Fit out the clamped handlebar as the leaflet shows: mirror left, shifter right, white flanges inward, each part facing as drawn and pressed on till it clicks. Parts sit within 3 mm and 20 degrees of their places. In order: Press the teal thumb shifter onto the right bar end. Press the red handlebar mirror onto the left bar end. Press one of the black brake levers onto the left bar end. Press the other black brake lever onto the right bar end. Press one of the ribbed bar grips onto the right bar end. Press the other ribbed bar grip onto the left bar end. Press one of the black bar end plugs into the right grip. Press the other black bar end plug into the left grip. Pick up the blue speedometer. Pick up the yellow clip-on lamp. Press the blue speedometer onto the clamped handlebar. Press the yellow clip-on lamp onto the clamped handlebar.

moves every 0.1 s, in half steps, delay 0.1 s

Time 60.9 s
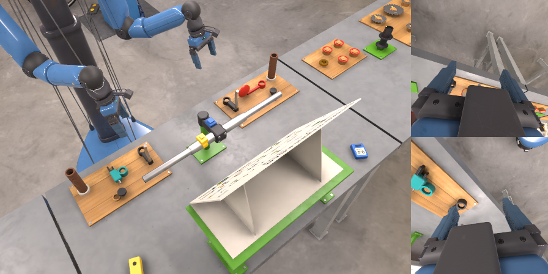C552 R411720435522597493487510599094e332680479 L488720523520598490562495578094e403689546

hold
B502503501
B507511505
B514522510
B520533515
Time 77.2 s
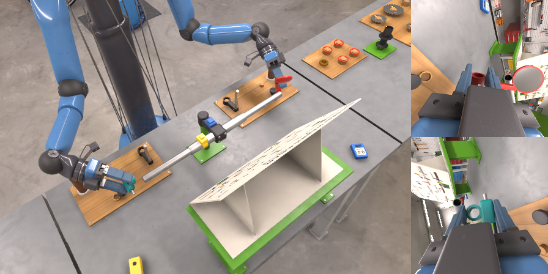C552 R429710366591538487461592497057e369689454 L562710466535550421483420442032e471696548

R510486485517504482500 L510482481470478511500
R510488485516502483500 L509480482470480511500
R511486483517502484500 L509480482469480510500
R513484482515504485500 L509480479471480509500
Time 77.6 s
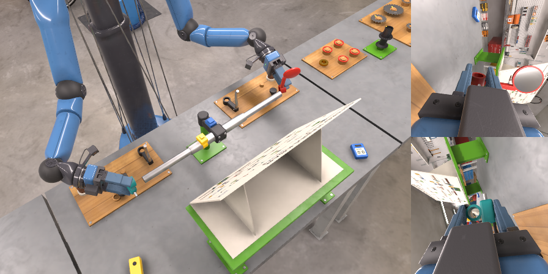C552 R431707363596527489475596511057e369687449 L564706462544536418499408460032e469696549

R515484481513504486500 L510478477472480511500
R516488487509502491500 L507478476478484509500
R517492498 L498484474487490505500
R512496505502500499500 L491490480492496502500
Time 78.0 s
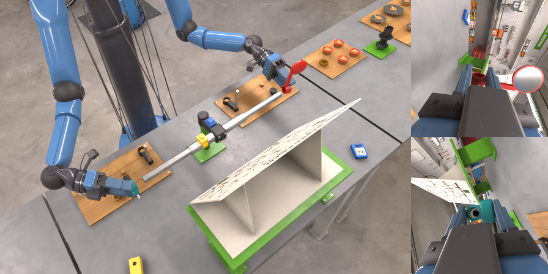C552 R435704359598518489484597520057e370684444 L566702457554523419511403480032e468697548

R505498504
hold
L498498501
hold
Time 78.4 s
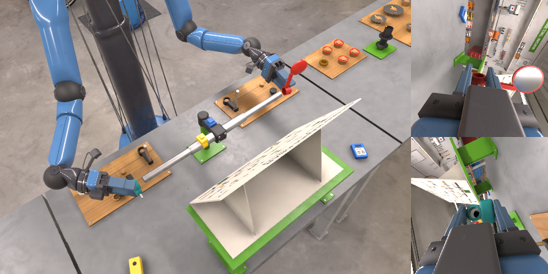C552 R436704359598518489484596521057e371684445 L565701454555520419512402484032e468697547

L504502500504500498500
L512508501507502496500
L516514501513506495500
L514518501523510492500
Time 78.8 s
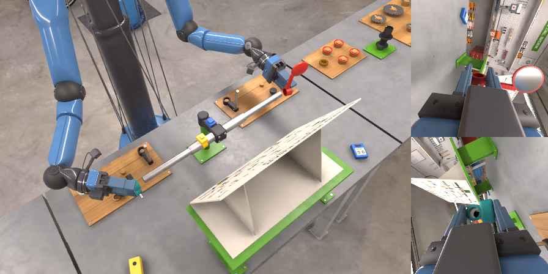C552 R436704359598518489484596521057e371684445 L567702454554523419510403480032e469696547

L513520502528512489500
L511518503530514489500
L509518504533516489500
L506518503531516490500
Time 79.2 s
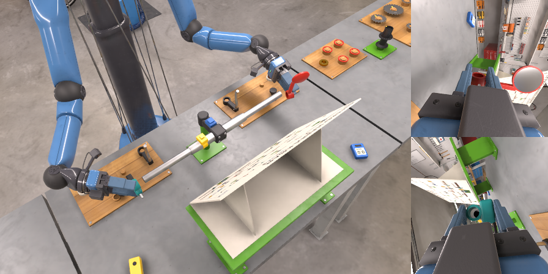C552 R436704359598518489484596521057e371684445 L570706454549536420499409459032e473695544

L505520504531516490500
L504520507531518490500
L505520509531518490500
L504520507528518489500
